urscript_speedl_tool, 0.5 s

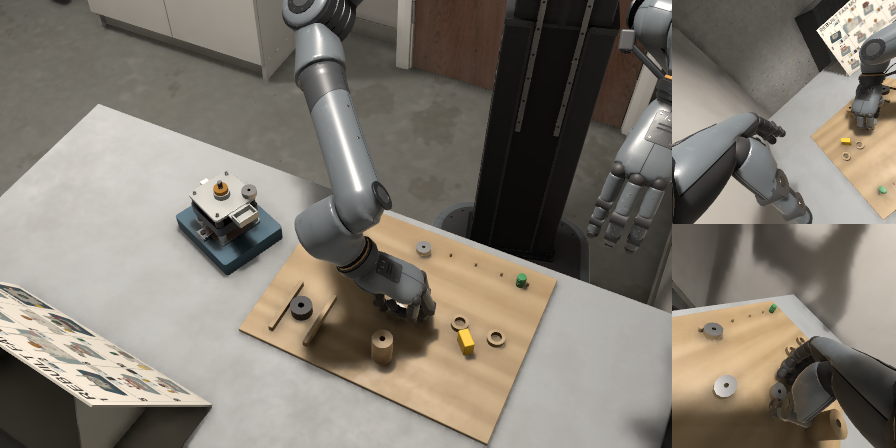R 66 1006 662, 1 100 1, 97 0 -23, 31, tips 16 23 123, 26 71 125, 6 71 124, -13 40 67. L 332 722 625, 0 100 0, 56 0 83, 96, tips 17 13 122, 29 -106 123, 6 -107 125, -18 -107 121. Base. Camera 1038, -3 77 64, 100 3 0

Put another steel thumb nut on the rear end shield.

speedl(in_tool([0.000, 0.001, 0.010, 0.00, 0.00, 0.00]), a=5) # right
rq_move(189) # right
set_thumb([0.000, 0.009, 0.000]) # right
set_index([0.000, -0.007, 0.000]) # right
set_middle([0.000, -0.006, 0.000]) # right
set_ring([0.000, 0.000, 0.000]) # right
speedl(in_tool([0.000, 0.000, 0.000, 0.00, 0.00, 0.00]), a=5) # left
rq_move(0) # left
set_thumb([0.000, 0.000, 0.000]) # left
set_index([0.000, 0.000, 0.000]) # left
set_middle([0.000, 0.000, 0.000]) # left
set_ring([0.000, 0.000, 0.000]) # left
set_base([0.000, 0.000, 0.000])
